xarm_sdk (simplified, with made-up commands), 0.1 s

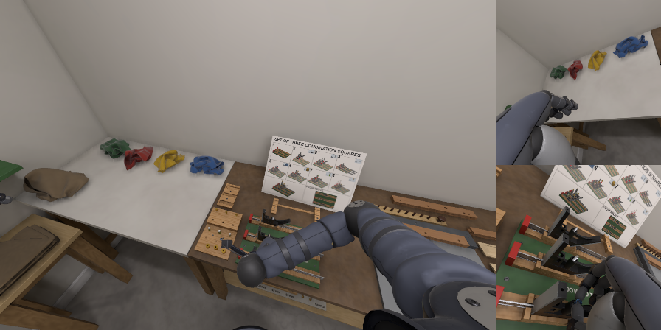R 364 -143 63, 4 -5 -100, 65 -76 7, 0, tips 17 34 107, 19 55 108, 7 44 69, -10 41 61, -21 40 56. L 372 372 478, 0 0 -100, -100 0 0, 96, tips 15 12 123, 21 -106 124, 4 -106 125, -13 -107 122, -28 -104 102. Base. Camera 131 -19 745, 71 -18 -68, -24 -97 0
right.set_servo_cartesian([364.0, -143.4, 63.2, 176.2, 0.1, 40.4])
right.set_gripper_position(1)
right.move_thumb(17.1, 33.9, 106.7)
right.move_index(18.7, 54.6, 108.4)
right.move_middle(6.6, 43.5, 68.7)
right.move_ring(-9.5, 41.2, 61.2)
right.move_little(-20.9, 40.2, 55.5)
left.set_servo_cartesian([372.1, 371.6, 478.2, 180.0, -0.1, -90.0])
left.set_gripper_position(850)
left.move_thumb(15.1, 12.0, 123.1)
left.move_index(21.1, -105.7, 124.2)
left.move_middle(4.0, -106.2, 125.3)
left.move_ring(-12.5, -106.9, 121.5)
left.move_little(-28.1, -104.4, 102.2)
base.move(0.0, 0.0, 0.0)

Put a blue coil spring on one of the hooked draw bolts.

right.set_servo_cartesian([363.9, -144.2, 57.1, 176.3, 0.1, 40.4])
right.set_gripper_position(4)
right.move_thumb(17.2, 34.0, 105.2)
right.move_index(18.9, 52.0, 107.1)
right.move_middle(6.5, 43.5, 68.6)
right.move_ring(-9.6, 41.4, 61.1)
right.move_little(-20.6, 40.2, 55.5)
left.set_servo_cartesian([371.7, 370.9, 478.5, 180.0, -0.1, -90.0])
